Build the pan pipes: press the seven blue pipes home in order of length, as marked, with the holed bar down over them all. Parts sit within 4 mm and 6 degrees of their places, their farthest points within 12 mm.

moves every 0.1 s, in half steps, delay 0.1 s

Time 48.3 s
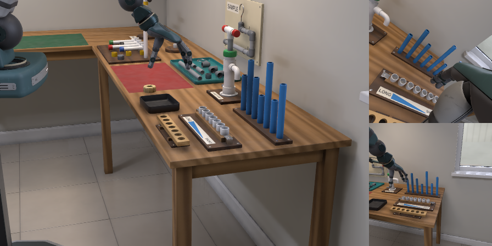C519 R486589653500600501600500505096t515488623i521606624m504606625e389481643

hold
B500500496
B500500486
B500500472
R501500498 B501500458
R499500497 B501500446
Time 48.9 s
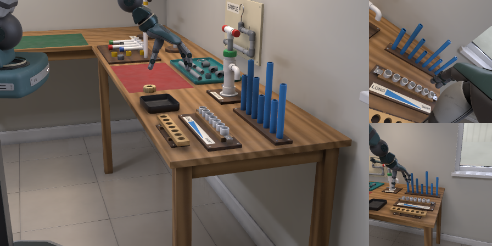C519 R486589644500600501600500499096t515488623i521606624m504606625e389481641

B501500438
B501500432
R501500498 B501500429
R501500498 B500500428
B500500429
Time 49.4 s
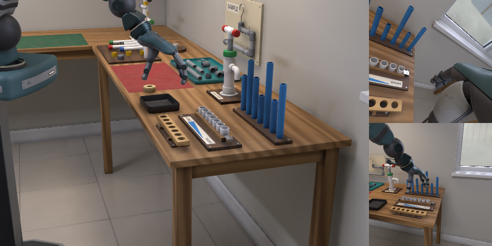C519 R483589609500600501597500474096t515488623i521606624m504606625e389481631

B501500434
B501500442
B501500453
B501500465
R499500502 B500500477
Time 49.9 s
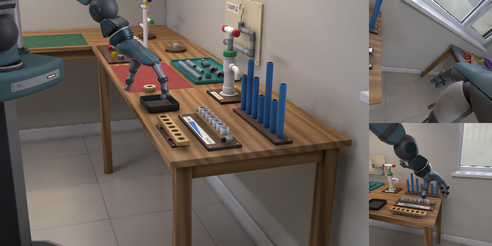C519 R473589579500600501588500453096t515488623i521606624m504606625e385481621

R502500501 B501500490
B508500493
R500500500 B522500485
B537499472
B548498462
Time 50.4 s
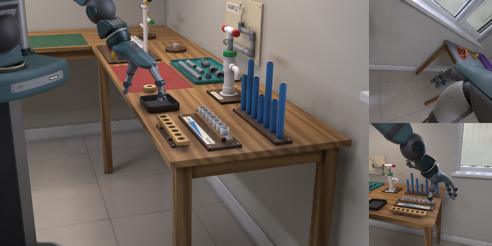C519 R474588569501600500585500448096t515488623i521606624m504606625e388481616

B554498458
R499500497 B555498459
B550498462
B541499468
B529499479
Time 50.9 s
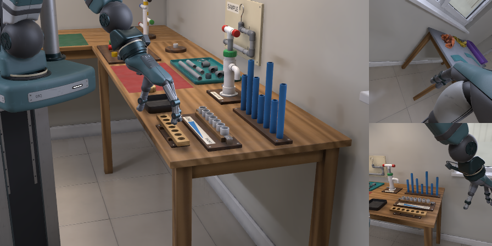C519 R486589533500600501576500435096t515488623i521606624m504606625e407481594

R497498505 B514500490
hold
R498496503
hold
hold
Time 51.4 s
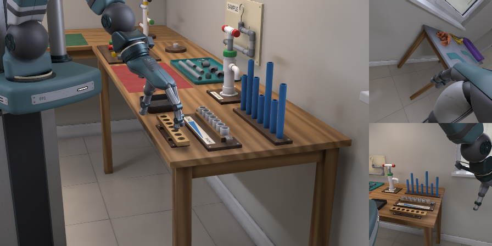C519 R487589527501600501575500433096t515488623i521606624m504606625e412481588

hold
hold
hold
Ri501500500
Rm501500500
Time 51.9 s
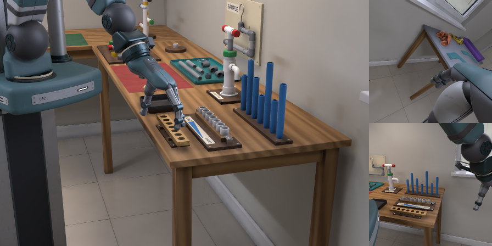C519 R488589527501600501575500433096t515488623i521606624m504606625e412481588

Ri502500500m502500500
hold
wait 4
R507496516500496500500t500509501i501488501m500491500
R516492535500492500500t500511501i501485501m500488500
R527486559500486500500t500514501i500487500m500488500
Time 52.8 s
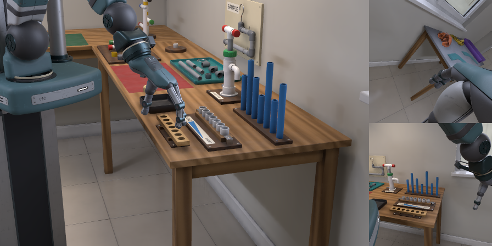C519 R489588529501600501576500435092t515493624i524598626m506602625e411480589

R536480579500480500500t500512500i500489500m500488500
R542478592500476500500t500512500i500488500m500488500
R545478598500476500500t500512500i500488500m501488500
R548478602500474500500t500512500i500488500m501488500
R548480605500474500500t500511500i500495500m500488500
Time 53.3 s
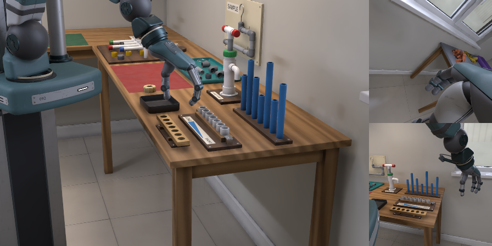C519 R499583552500600500588500452054t515511624i524579625m506583625e409479596

R548480605502474501500t500509500i500495500m500495500
R548482605502476501500t500502500i500497500m500495500
R547484606501476498500t500503500i500497500m500497500
R547484606501476498500t500503499m500497499
R547486606500476500500t501514497i499493499m500493498
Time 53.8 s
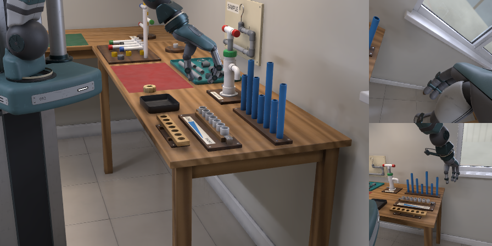C519 R512578579500600500597500474036t515521625i524572625m507572625e410478601

R547486606500476500500t500505499i500497499m500497499
R549488608500476500500t500498501i500501500m500501501
R549490608500476500500
R547490606501478498500
R546490605501480498500
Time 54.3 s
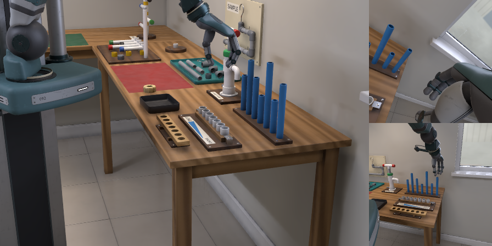C519 R525575606500600500600500497032t515524624i524571625m507571625e417480605

R545492607500480500500t500499500
R546494608500480500500
R547496606501482498500
R546496605501484498500
R543496599500484500500
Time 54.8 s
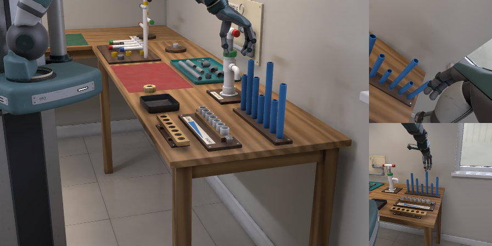C519 R538573634500600500599500515034t515522624i524571625m507571625e428485612

R540498592500486500500
R530500570501490498500
R518500546501494498500
R507498523
R502498508
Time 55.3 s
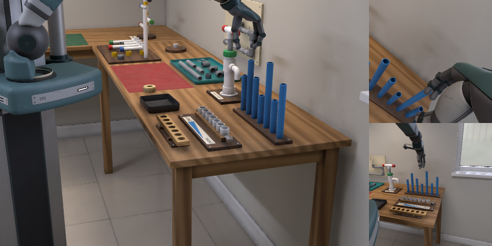C519 R546572652500600500597500526034t515522624i524571625m507571625e438492620

hold
hold
R510502499
R524506499
R545510499500502500500
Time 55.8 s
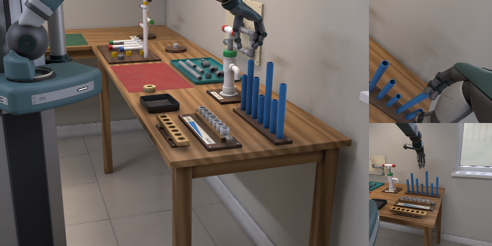C519 R548573653500600500597500525034t515522624i524571625m507571625e439492620

R560516502
R563524501500502500500
R559528499501502498500
R542524497501502498500
R524520499
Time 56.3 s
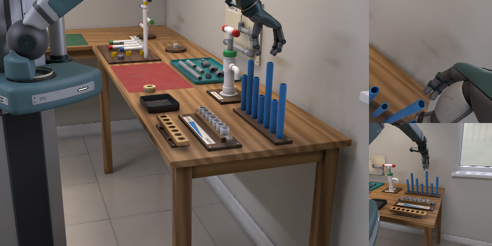C519 R563578653499600500597501523034t515522624i524571625m507571625e452504622

R509512501
hold
hold
hold
hold
R501508498
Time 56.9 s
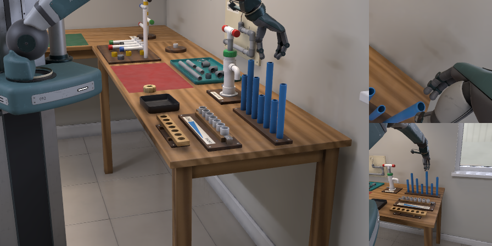C519 R565581653500600500597500523034t515522624i524571625m507571625e454507622

R499516497t500505500i500495500m500495500
R498526499
R498532499t500505500i500495500m500495500
R500530500t500505500i500495500m500494500
R500522500t500504500i500495500m500495500
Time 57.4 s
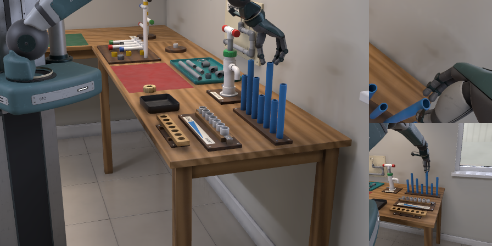C519 R565586652500600500597500523025t515527624i524567625m507567625e455508623

R500512500t500504500i500495500m500494500
R500504500t500504500i500495500m500494500
R498502499t499500500i500497500m500499500
Rt500507498i499498499m500497498
Rt501515495i499495498m499495497
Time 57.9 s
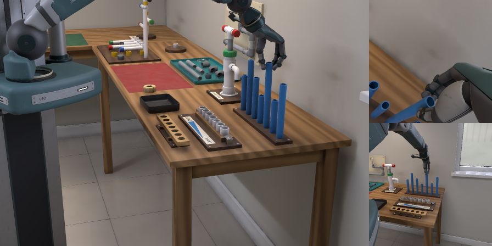C519 R565589652500600500597500523016t515530625i524561626m507560626e456509623

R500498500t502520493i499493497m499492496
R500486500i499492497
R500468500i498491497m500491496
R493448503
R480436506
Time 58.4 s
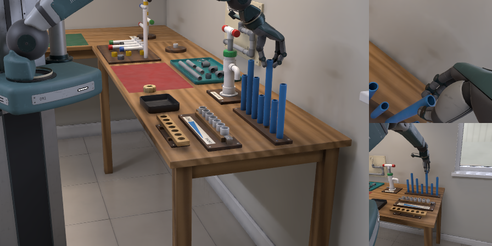C519 R565586653500600500597500523013t516533624i524561625m506560625e455508623

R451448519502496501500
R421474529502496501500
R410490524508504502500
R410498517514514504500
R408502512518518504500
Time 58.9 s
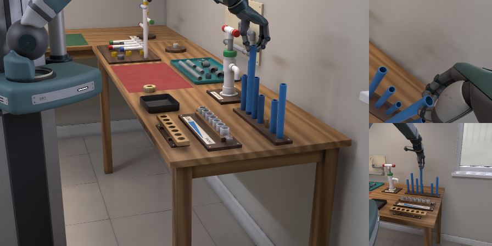C519 R550576658500600503597500523007t516537623i523559625m506557624e442495622

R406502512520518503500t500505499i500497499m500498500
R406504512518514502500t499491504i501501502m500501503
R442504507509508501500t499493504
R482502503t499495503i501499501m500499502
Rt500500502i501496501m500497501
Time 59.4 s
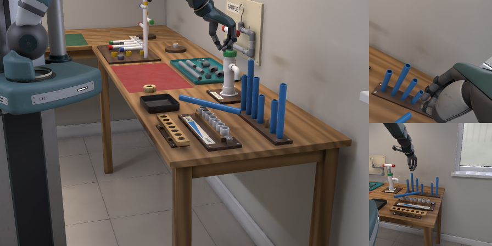C519 R527576661500598519599498510000t516540623i523556625m506554624e425484619

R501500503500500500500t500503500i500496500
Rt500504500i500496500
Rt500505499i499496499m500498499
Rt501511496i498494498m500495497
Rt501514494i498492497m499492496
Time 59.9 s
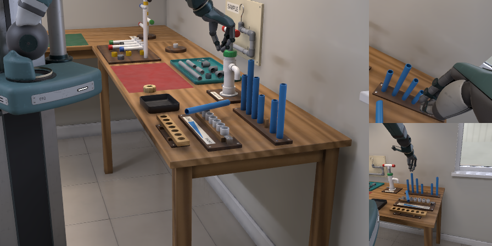C519 R527576661500598519599498510000t515541624i524551626m506551625e425484619

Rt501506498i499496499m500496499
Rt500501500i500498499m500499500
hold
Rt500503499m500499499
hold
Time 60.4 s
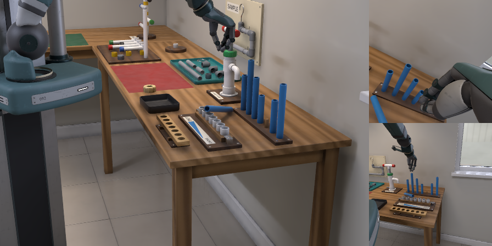C519 R527576661500598519599498510000t515542624i524550625m506550625e425484619

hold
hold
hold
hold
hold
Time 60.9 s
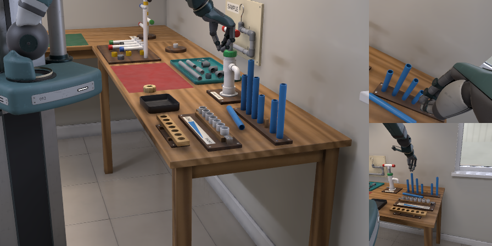C519 R527576661500598519599498510000t515542624i524551625m506550625e425484619

hold
hold
R502514504499498497500t500502499
R505530510498494492500t500497500i500504500m500504500
R512552519497488486500t500489501i501512501m500512501
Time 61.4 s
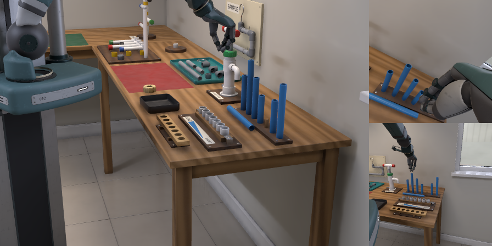C519 R527577662501598519599497510000t515542624i524551625m506550625e426485620

R516572524497486482500t500486500i500514500m500516500
R518586528496484479500t500488500i500512500
R521590531495482478500t500493500
R521592531496484476500
R522594530496484476500
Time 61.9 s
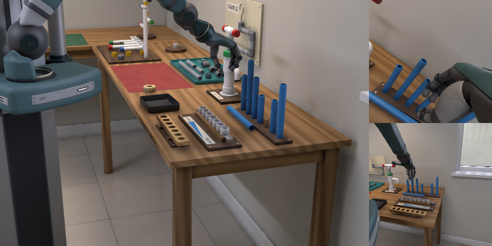C519 R533597668515598515595482524023t515528624i524565625m506566625e437492626

R523594528496486476500
R522594525496488476500
R523590519498492485500
R526578516500496493500
R519558512
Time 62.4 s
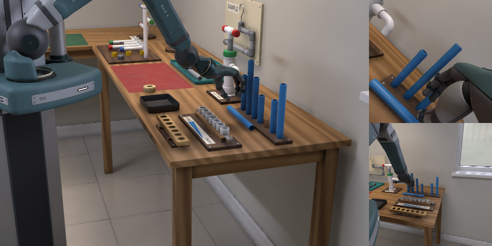C519 R540623675532594514586465536025t515527624i524566625m506567625e453511634

R512538507
R508518502
hold
hold
hold
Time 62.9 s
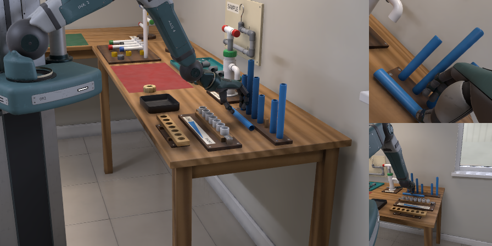C519 R543632677533593514586464537025t515527624i524566625m506567625e458519636

hold
R504510505
R506520509
R506526509
R504524505
R501518503
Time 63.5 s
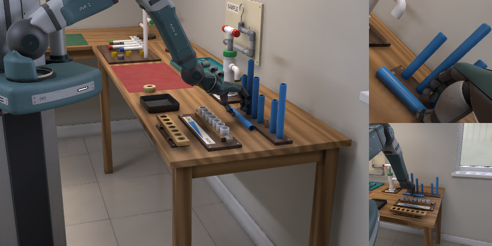C519 R544636678533593514586464537025t515527624i524566625m506567625e460523638

R499510502
R498506499
R497502498
R495500497498500503500
R491500495498500508500
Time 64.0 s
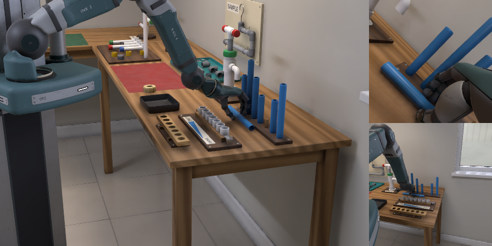C519 R544639679533593515586464537024t515527624i524566625m506567625e461525638

R490502494498502515500
R488502493496504521500
R485502493495504523500
R484502492494506525500
R485502491495506527500
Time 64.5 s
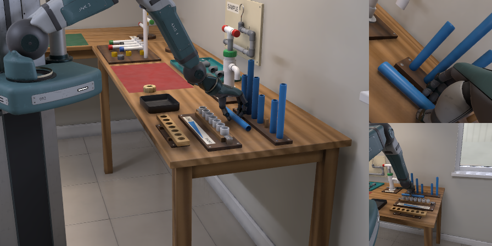C519 R540640677519598511591479536025t515527624i524567625m506567625e460522637

R485500491494506525500
R485500493496506518500
R487500494499504513500
R491500495498502508500
R495500497
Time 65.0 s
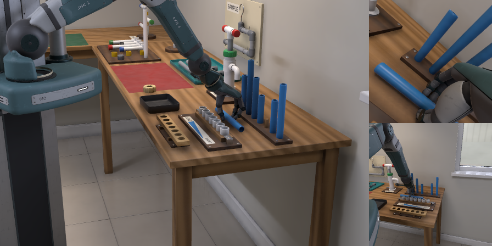C519 R536640675499600507595499531025t515527624i524566625m506567625e459520637

R498500499500500500500
hold
hold
R498502499t500506500i500495500m500496500
R498502496498498499500
